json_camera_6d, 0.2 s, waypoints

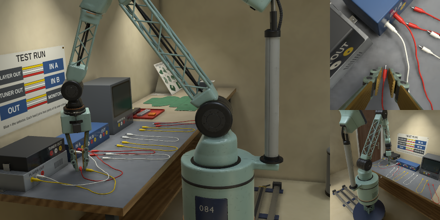R -362 234 1766, 3 95 32, 96 -11 24, 21. Base. Camera 1434, -5 -97 -23
{"arm": {"position": [-0.362, 0.234, 1.766], "rotation": [-0.262, -0.306, 0.916, 0.965, -0.110, 0.239], "gripper": 0.021}, "base": [0.000, 0.000, 0.000]}

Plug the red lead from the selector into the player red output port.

{"arm": {"position": [-0.360, 0.235, 1.757], "rotation": [-0.263, -0.306, 0.915, 0.964, -0.108, 0.241], "gripper": 0.021}, "base": [0.000, 0.000, 0.000]}
